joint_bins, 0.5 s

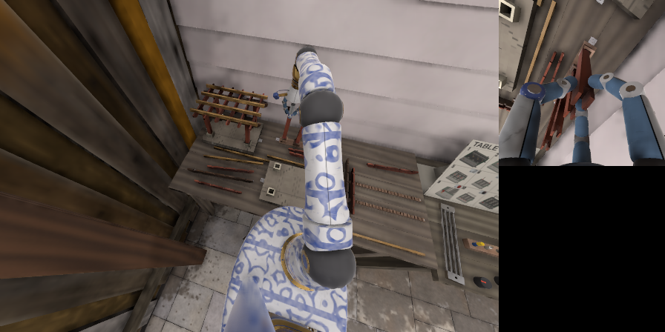R joints -22 55 -16 52 14 74 9, 653 161 235, -1 0 -100, 100 0 -1, 18, tips 0 -15 146, 16 9 146, -16 9 146. Torso joints 577. Base. Camera 5 170 824, 47 14 -87, 29 -96 0

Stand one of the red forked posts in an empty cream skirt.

99 53 125 250 117 81 135 7 128 128 128 128 128 128 128 128 128 128 128 128 128
